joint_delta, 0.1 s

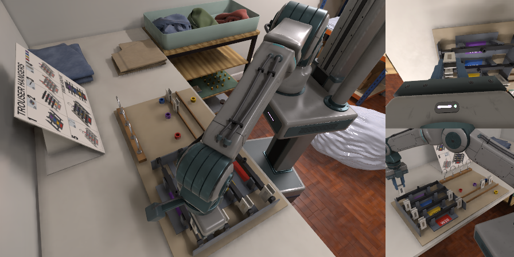R joints -46 57 -3 54 3 69 26, 542 477 148, -1 -1 -100, 29 -96 1, 29. Torso joints 521. Base. Camera 602 630 647, -16 -64 -75, -98 20 4

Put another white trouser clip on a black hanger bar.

R497520501472501503505471 B500500500
